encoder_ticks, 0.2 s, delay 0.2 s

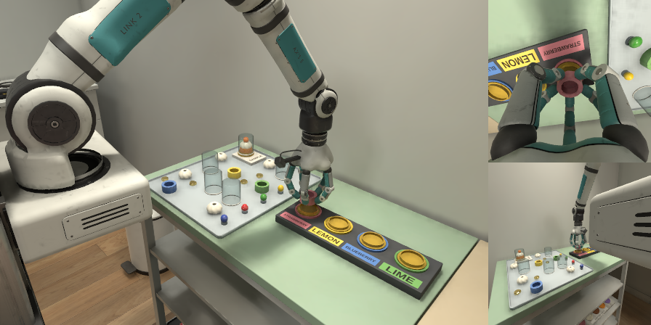R joints 7 42 100 0 37 -36, 598 -70 76, 0 0 -100, 88 48 0, 40, tips 0 -27 146, 26 -8 146, 16 23 146, -17 23 146, -26 -9 147. Torso joints 725. Base. Camera -27 -618 581, 54 71 -45, 80 -60 0
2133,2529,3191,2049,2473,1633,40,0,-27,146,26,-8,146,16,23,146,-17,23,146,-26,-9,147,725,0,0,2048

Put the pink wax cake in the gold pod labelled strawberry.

2134,2536,3187,2046,2467,1636,25,0,-22,144,19,-5,143,12,18,143,-13,17,144,-19,-6,144,725,0,0,2048
